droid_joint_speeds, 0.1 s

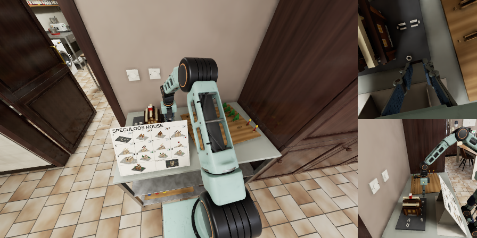R joints -3 48 10 84 -11 45 14, 618 92 112, 8 0 -100, 4 -100 0, 28. Torso joints 403. Base. Camera 0 122 743, 71 -11 -70, -16 -99 0

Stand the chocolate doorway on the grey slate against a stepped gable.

[-0.38, 0.13, -0.01, -0.30, 0.05, 0.28, 0.34, 0.86, 0.000, 0.000, 0.000, 0.00]
